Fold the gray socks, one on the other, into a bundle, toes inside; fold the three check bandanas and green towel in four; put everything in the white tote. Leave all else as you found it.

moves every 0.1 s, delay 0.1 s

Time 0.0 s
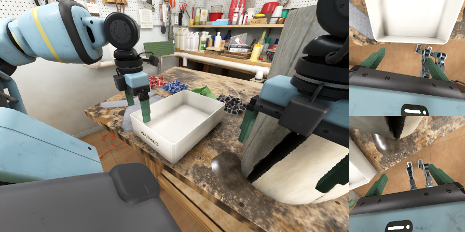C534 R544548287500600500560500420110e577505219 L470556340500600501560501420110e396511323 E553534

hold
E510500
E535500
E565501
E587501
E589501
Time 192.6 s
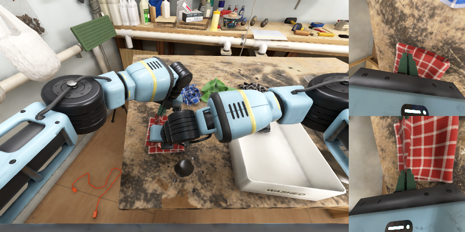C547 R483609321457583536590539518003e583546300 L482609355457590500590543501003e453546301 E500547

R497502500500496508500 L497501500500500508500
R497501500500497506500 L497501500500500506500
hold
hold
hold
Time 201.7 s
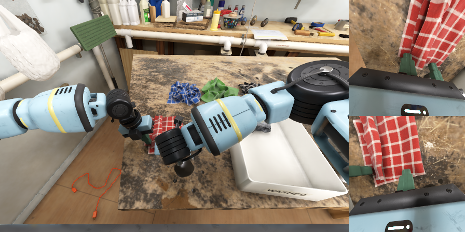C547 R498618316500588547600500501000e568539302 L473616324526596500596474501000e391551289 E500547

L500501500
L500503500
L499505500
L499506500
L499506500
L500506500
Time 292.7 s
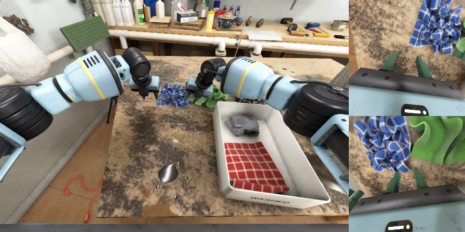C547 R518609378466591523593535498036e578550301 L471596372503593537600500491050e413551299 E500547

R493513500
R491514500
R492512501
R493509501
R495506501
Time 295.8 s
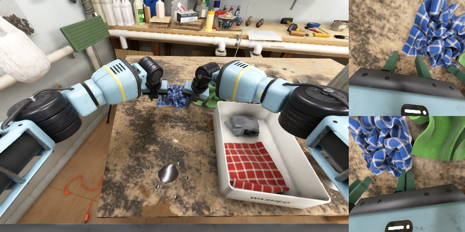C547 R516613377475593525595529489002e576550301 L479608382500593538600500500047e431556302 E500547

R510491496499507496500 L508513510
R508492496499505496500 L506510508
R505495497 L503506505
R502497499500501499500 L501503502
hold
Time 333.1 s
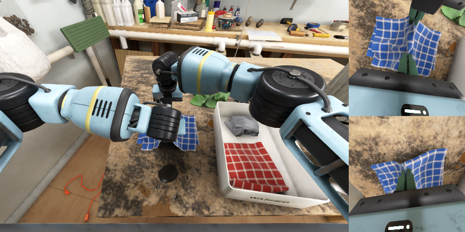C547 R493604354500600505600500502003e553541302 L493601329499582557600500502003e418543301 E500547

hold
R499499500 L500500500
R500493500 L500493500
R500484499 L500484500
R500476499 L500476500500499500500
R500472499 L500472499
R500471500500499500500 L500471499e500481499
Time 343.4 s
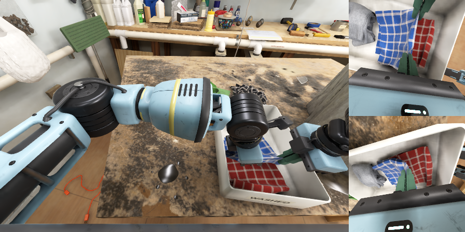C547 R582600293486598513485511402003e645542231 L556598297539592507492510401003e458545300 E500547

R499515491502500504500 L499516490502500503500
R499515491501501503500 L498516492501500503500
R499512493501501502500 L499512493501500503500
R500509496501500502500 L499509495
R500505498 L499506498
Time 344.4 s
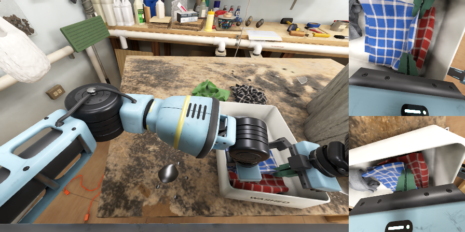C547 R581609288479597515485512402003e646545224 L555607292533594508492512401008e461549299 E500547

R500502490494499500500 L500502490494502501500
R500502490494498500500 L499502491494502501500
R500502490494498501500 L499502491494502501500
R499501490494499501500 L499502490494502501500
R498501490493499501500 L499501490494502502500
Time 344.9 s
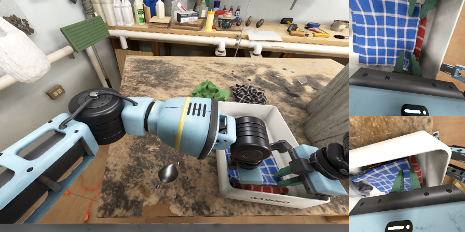C547 R581610282478597504487501401017e646545225 L555608287532595497488501401016e461551299 E500547

R498501491494498501500 L499500491495502502500
R499500495 L499500494497501501500
R500500498499500500500
hold
R500500500
R500498500 L500499500
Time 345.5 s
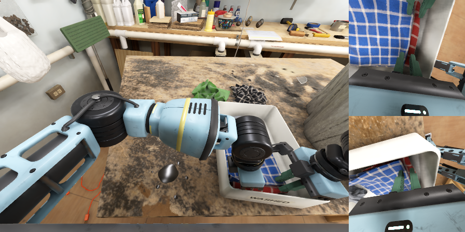C547 R580610280477597498488495401017e646545226 L554608284530595492486496401016e462552298 E500547

R500491498 L500491499
R499482497 L499482498e500486502
R499474500501498499500 L497476499501497500500
R500470505502495497500 L494473503502493499500
R499470513502493496500 L486473510502490499500
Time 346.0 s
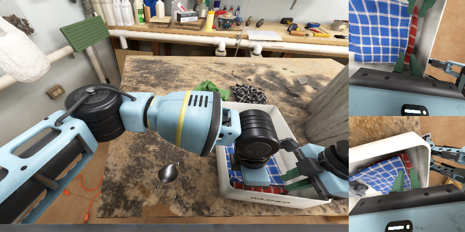C547 R580600280479598499490497401017e646543225 L553599283530595494489497401016e460545299 E500547

R499471521501492495500 L478475517501488499500
R500473528501491495500e495483534 L472478520501487499500
R500477530501491495500e492481533 L469482522501487499500e482490503
R499483528501491495500e492483530 L469488521501487499500e467491504
R499488525501491496500 L469495520500487498500
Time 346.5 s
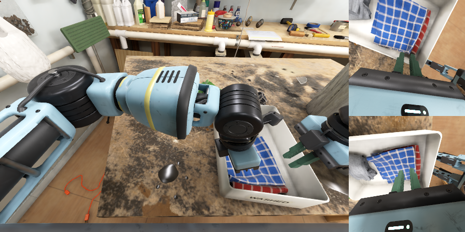C547 R580587292488599499506499400017e643536241 L540588293532595503512499401016e445540302 E500547

R498489523501491497500 L471495520501488499500
R497492522501491497500 L471499518500488500500
R496494521501490498500 L471499518500488501500
R495494520501490498500 L470499519500489501500
R494494520501490498500 L470499519500489500500
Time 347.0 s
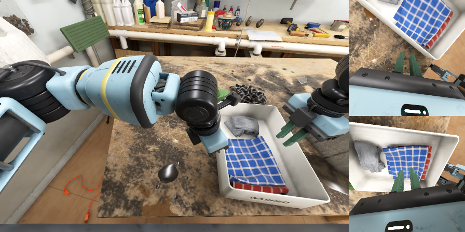C547 R579582304493600498524500403017e638532253 L524586303532594512535500406016e428538302 E500547

R493495520501490497500 L469499520500488500500
R492496519501491497500e488490519 L468499520500488500500e473497495
R491497519501491498500 L468499520500488500500e473497494
R490497518501490498500 L467500519500488501500e473498493
R490498517501490498500 L468500519500489501500e474498492
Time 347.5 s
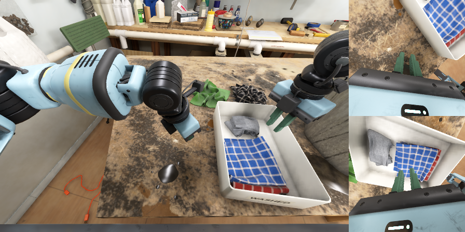C547 R574579315498600499541500409017e631527263 L507585314529594519555500416016e413537299 E500547

R492499514501492498500 L473500517500491500500
R494499510501495499500 L481500512500493500500
R497500505 L490500506
R500500502500499500500
hold
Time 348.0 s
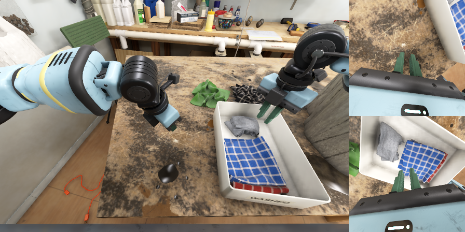C547 R571579321500600500550500414017e628526268 L496586320526594522565500424016e406537297 E500547

hold
R499500505501497499540 L501500507501498499540
R498500512502493498540 L502500515502497498540
R498500519503490498540 L503501522502495498540
R498499523503488497529 L504501526503494498532
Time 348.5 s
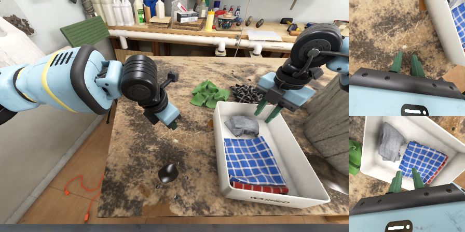C547 R571579323501600501555500416035e627526270 L497586323527593524566500425033e406538297 E500547

R497499524503486497500 L505502528503494497500
R497499525503486497500 L506502528503494497500
R498500526504486497500 L506502528504493497500e509501503
R498500526504486497500 L507502527504493497500e509500503
R498500526504487497500 L508502527504494497500
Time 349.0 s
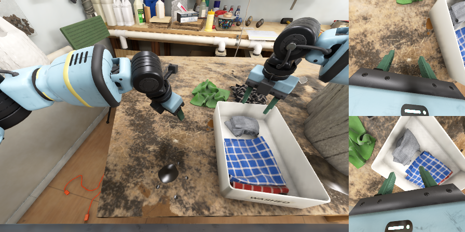C547 R570579337506599508576501435064e619525277 L500587339528590533576501435065e412540299 E500547

R498499527504487497500 L508503527503494497500
R498499527504486497500 L508502528504493497500
R499500527503486497500 L508503528504493497500
R499502527504487498500e488498510 L509504527504494498500
R499503528504487499500e490500508 L509505527504494498500
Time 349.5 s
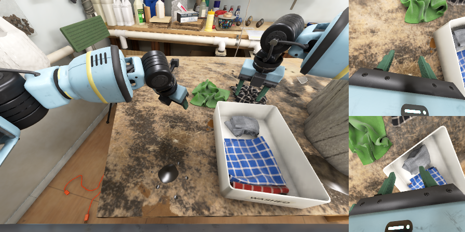C547 R568579352508598516590500456064e612525283 L504588354528586542583500444065e419543301 E500547

R499505528504486499500 L510506527504494498500e520503504
R499508529504486499500 L511507527504493498500
R499508530505486499500 L512506527504493498500
R499513529504487499500 L512512526503494498500
R498512530505487499500 L514510527504494498500
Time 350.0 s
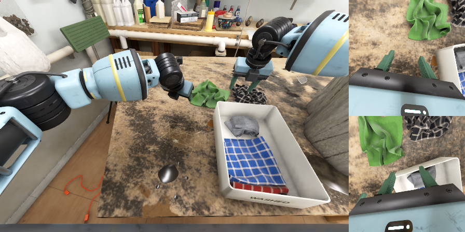C547 R568583367504597525598501481064e606529289 L510592369525583550589500455065e431546303 E500547

R499513529504487499500 L514509526504494498500
R499511524503489499500 L512508521503495499500
R499507518503492499500 L508506515502496499500
R500503509 L504503507502498499500
R500501503501499500500 L501501502
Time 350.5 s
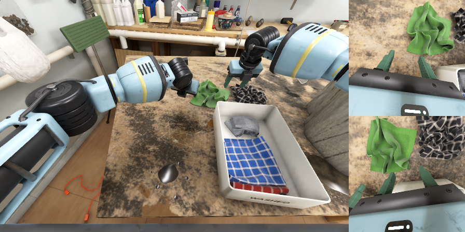C547 R567588380500595531600500500064e600533293 L516596380523579557593500463065e442549302 E500547

hold
hold
L505504502501500500492
L510509504502501499500
L514514506502502499495
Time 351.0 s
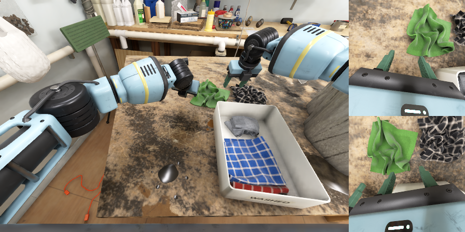C547 R567588380500595531600500500064e600534293 L518597381523578558593500463057e445551302 E500547

L516516507503502499500
L517518508503502499500
L516518508503502498500
L515518509
L514518509501501500500
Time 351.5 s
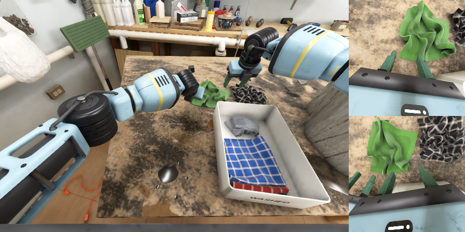C547 R567588380500595531600500500064e600534293 L526607385527575560591500459054e457557299 E500547

L512515506
L508511504501500500500
L504506502
L501502501
hold
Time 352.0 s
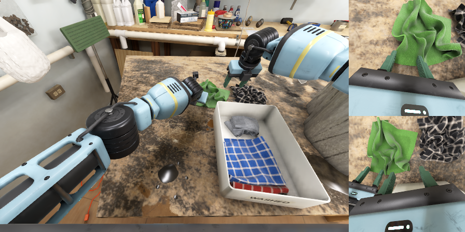C547 R567588380500595531600500500064e600534293 L530613388528574561591500459054e467560295 E500547

hold
L500503500500500500496
L499506501
L499507501
L499507500
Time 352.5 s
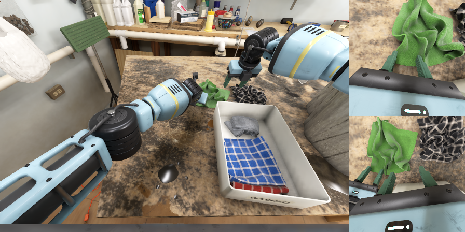C547 R567588380500595531600500500064e600534293 L530615388528574561591500459050e468561294 E500547

hold
L499502500
hold
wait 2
L500501500
L499504500500499500500
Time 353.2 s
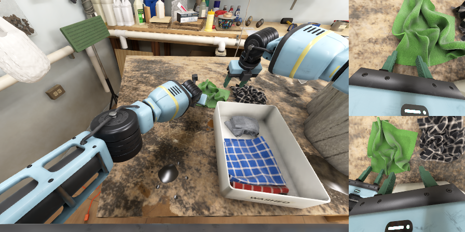C547 R567588380500595531600500500064e600534293 L530616388528574561591500459050e468562294 E500547

L500505500
hold
L500500500
hold
hold
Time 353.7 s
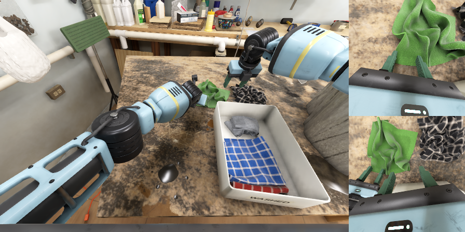C547 R567588380500595531600500500064e600534293 L530616388527574561591500459050e468562294 E500547

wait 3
L500501500500500500492
L500502500
L500503500500500500492
L499503500500500501492
L499504501
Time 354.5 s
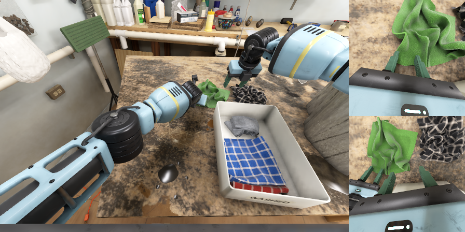C547 R567588380500595531600500500064e600534293 L530617388528574561591499459036e469562294 E500547

L499504501499500501492
hold
L498504500500500500492
hold
L497504500500499501492
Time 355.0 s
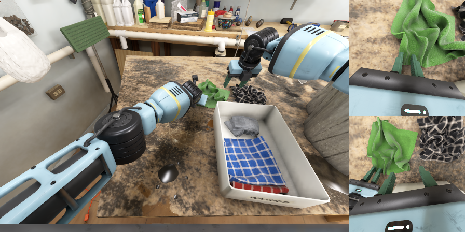C547 R567588380500595531600500500064e600534293 L530617388529574561591499459020e469562294 E500547

hold
L498505500499500501495
hold
L499504500499500501497
hold
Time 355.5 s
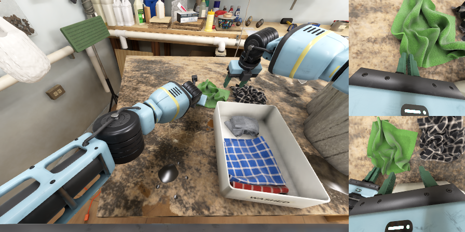C547 R567588380500595531600500500064e600534293 L530617388528574561591499459005e470562294 E500547

hold
hold
L499504500500500500497
hold
hold
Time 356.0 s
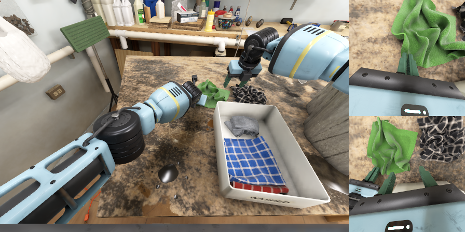C547 R567588380500595531600500500064e600534293 L530617388528574561591500459005e469562294 E500547

hold
L499505500
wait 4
R498501501 L494499499499499501500
R496501500 L487495498
R493501499499499500500 L480493498498498501500
R490500498 L476493497498498501500
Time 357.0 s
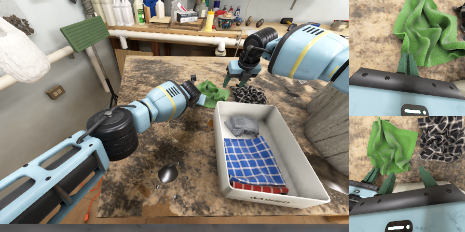C547 R566588380500595531600500500064e599534293 L526616387527575561592500460004e459562297 E500547

R488500497 L474495496498497501500
R487501497 L472497497497497501500
R486501497499500500500 L472498497497497501500
R485501496 L471498498497496501500e473494504
R485501496499500500500 L470499498498496501500
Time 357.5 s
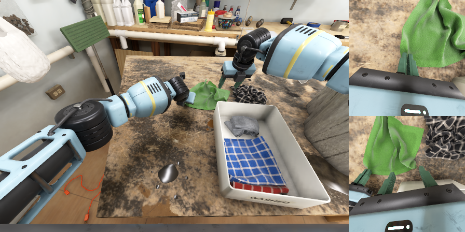C547 R560589379500596530600500501064e596533294 L512613386522578559594500465004e443560301 E500547

R485501495499500500500 L470499497498496501500
R484501495 L470500496497496501500
R484500495499500500500 L470500497497497501500
R484501496 L470500497497497501500
R484501496499500500500 L471500497497496501500
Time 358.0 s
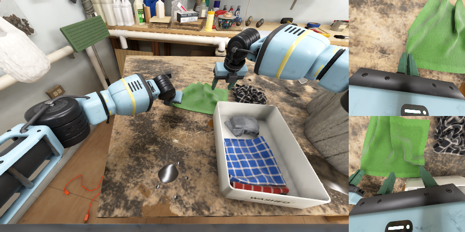C547 R551589376500596528600500501064e593533296 L496613384517580557596500471004e429559301 E500547

R485502496498500500500 L471500496497496501500e479494498
R485502496 L471500496497497501500
R484503496499500501500 L471499496497497501500
R485504495498500500500 L472500495497497501500
R485503495 L472500495497497501500
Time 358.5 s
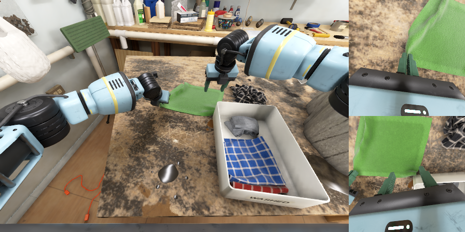C547 R543590374500597526600500501064e588533298 L480613382513584553597500477004e417557299 E500547

R484503495499500500500 L471500495497497501500
R485504496499500500500 L471500495497497501500
R485505496498500500500 L472500495497497501500e480495494
R484505496 L472500494497497501500e481496494
R484505495499500500500 L471500494497497500500e480497493
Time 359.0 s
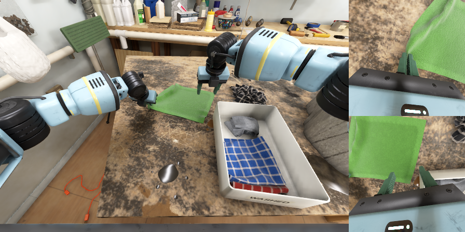C547 R535592371500597523600500500064e583534299 L465612379509586550598501482004e406556296 E500547

R484504495499500500500 L471499494498497500500e480497492
R485505495498500500500 L473500494498497501500e482497492
R487504497 L478500495498497501500
R491504498 L484500496498498501500
R496502499 L491500498
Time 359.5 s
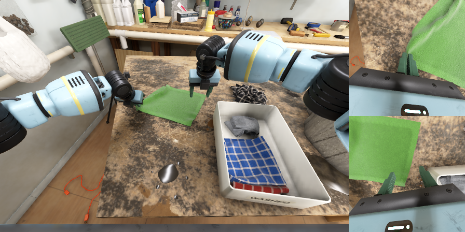C547 R527594369500598521600500500064e578535300 L451612376505588546599501487004e398555292 E500547

hold
hold
hold
hold
R496502495501502500492 L501499500
R492505491503505500500 L501498500500501499500
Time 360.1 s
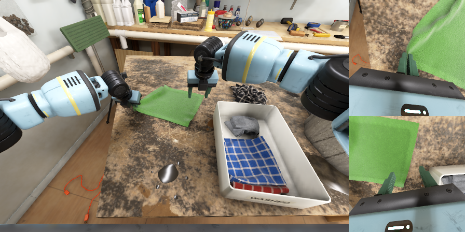C547 R526595369500598521600500500062e579535300 L450612375505589546599501487004e397555292 E500547

R489507487505507500495 L502497500500502499500
R487509485507508499500 L503497500500502500500
R487511485507509499500e498495500 L504497499500502500500
R487512486507509499500 L504497499500502499500
R487513486507509499500 L504498499500502499500
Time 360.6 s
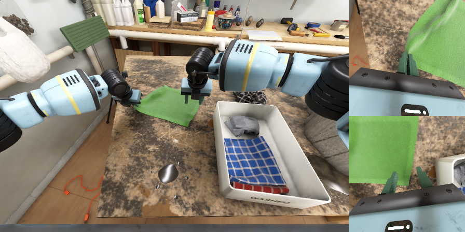C547 R520600362505595531599499486051e579533300 L451610375508589546599500483004e397554292 E500547

R487515486506509499500 L505500499500502500500
R489515487506509499500 L506500499500503500500
R490516488506509499500 L506500498500504500500
R490518489507509498500 L506499497500504500500
R491518491506509498500 L506499497500504500500
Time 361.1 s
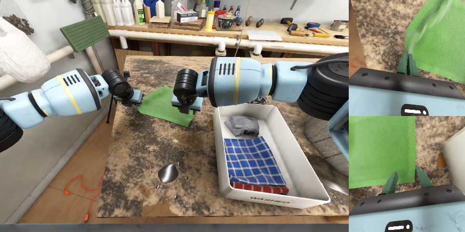C547 R514608355513590541595500469051e573536301 L454610375510589545597500478004e398554292 E500547

R492515493505507498500 L506500497500504499500
R495511495504505499500 L505500498
R498506497 L502500499500501500500
R499502499500501500500
R500500500
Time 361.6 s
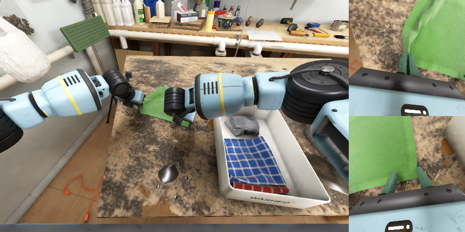C547 R511614352519587546592500460051e568539302 L456610374513588545596499474004e398555292 E500547

hold
R500501500
R499504500
R499507501
R499509501
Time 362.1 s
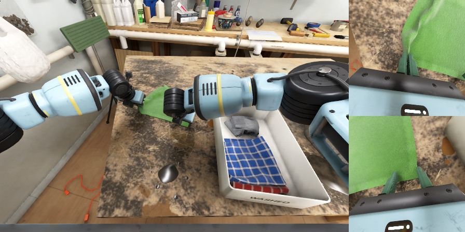C547 R510615352520587545592500460051e568540302 L456610374513588545596500474004e398555292 E500547

R499509501
hold
hold
R500500500
R500500500500500499500
hold
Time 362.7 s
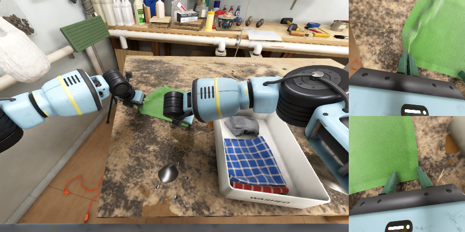C547 R510618352520587546592500460051e567541302 L456610374513588545596500474004e398555292 E500547

hold
hold
R500503500
R499505500
R499506500
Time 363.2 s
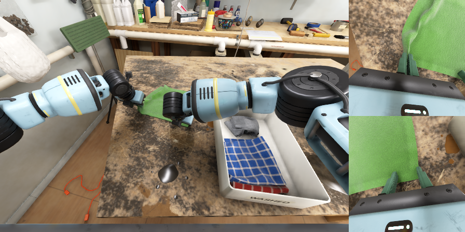C547 R510618352520587546592500460050e566542302 L456610374513588545596500474004e398555292 E500547

R500500500
hold
hold
hold
hold
hold
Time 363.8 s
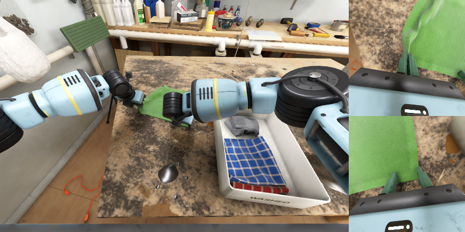C547 R510618352520587546592500460051e566542302 L456610374513588545596500474004e398555292 E500547

R500501500500500500492
R500502500
R500503500500500500492
R500503500
R500504500500500500492
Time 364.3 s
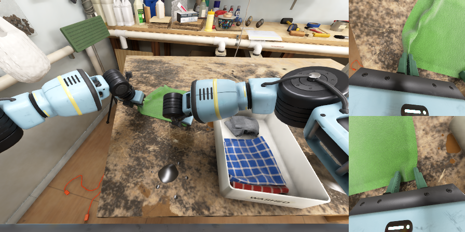C547 R510619352520586546592500460035e566542302 L456610374513588545596500474004e398555292 E500547

hold
R501504500499500500492
hold
R501504500500500500492
hold
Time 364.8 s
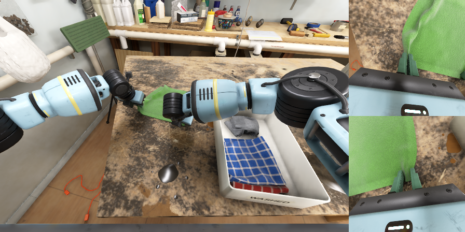C547 R510619352520586546592501460013e566542302 L456610374513588545596500474004e398555293 E500547

R501504500499500500495
hold
R501504500499500499497
hold
hold
